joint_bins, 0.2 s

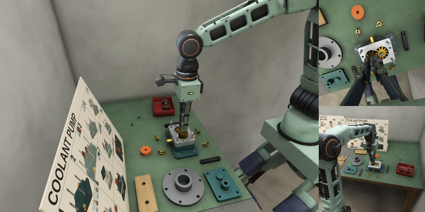R joints -5 17 -16 100 5 64 -8, 489 -66 104, 0 0 -100, -8 -100 0, 9. Torso joints 243. Base. Camera 687 426 522, -19 -82 -54, -97 23 -2

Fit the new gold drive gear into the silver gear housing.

128 129 128 130 128 125 128 0 128 128 128 128
